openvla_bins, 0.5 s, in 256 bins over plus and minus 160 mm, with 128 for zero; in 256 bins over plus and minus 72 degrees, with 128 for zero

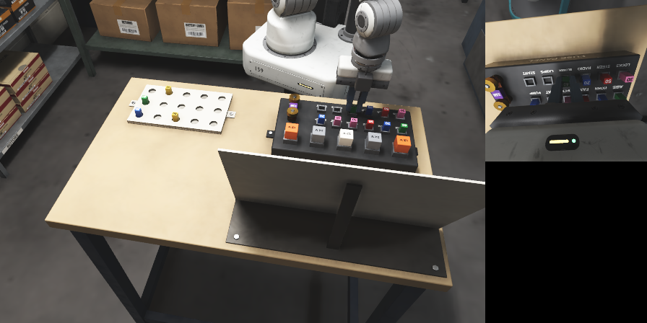R 267 -134 900, 1 65 76, 98 13 -13, 13. Base. Camera 679, -2 -65 -76

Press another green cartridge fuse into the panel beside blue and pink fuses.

128 121 119 128 128 128 55 128 128 128
